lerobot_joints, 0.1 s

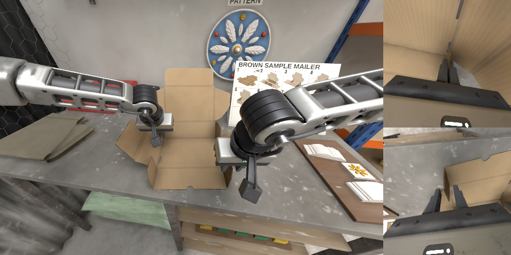R joints 112 38 -102 135 -94 81 -83, 339 -107 77, 29 0 -96, -1 100 0, 30. L joints 111 31 -118 106 -103 63 -101, 513 118 49, 44 0 -90, -1 100 0, 2. Torso joints 307. Base. Head 0 37. Camera 126 0 374, 80 0 -60, 0 -100 0
{"right_j1.pos": 111.6, "right_j2.pos": 38.2, "right_j3.pos": -102.4, "right_j4.pos": 135.5, "right_j5.pos": -94.4, "right_j6.pos": 80.8, "right_j7.pos": -83.1, "right_grip.pos": 27, "left_j1.pos": 111.4, "left_j2.pos": 31.2, "left_j3.pos": -117.6, "left_j4.pos": 105.6, "left_j5.pos": -103.4, "left_j6.pos": 62.6, "left_j7.pos": -100.8, "left_grip.pos": 2, "t1.pos": 306.9, "forward.pos": 0.0, "left.pos": 0.0, "turn_left.pos": 0.0, "pan.pos": 0.1, "tilt.pos": 37.2}

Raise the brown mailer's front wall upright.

{"right_j1.pos": 109.3, "right_j2.pos": 37.4, "right_j3.pos": -106.1, "right_j4.pos": 135.0, "right_j5.pos": -99.3, "right_j6.pos": 78.3, "right_j7.pos": -82.6, "right_grip.pos": 27, "left_j1.pos": 110.6, "left_j2.pos": 31.0, "left_j3.pos": -117.8, "left_j4.pos": 105.2, "left_j5.pos": -102.8, "left_j6.pos": 62.0, "left_j7.pos": -101.5, "left_grip.pos": 0, "t1.pos": 306.1, "forward.pos": 0.0, "left.pos": 0.0, "turn_left.pos": 0.0, "pan.pos": 0.1, "tilt.pos": 37.2}
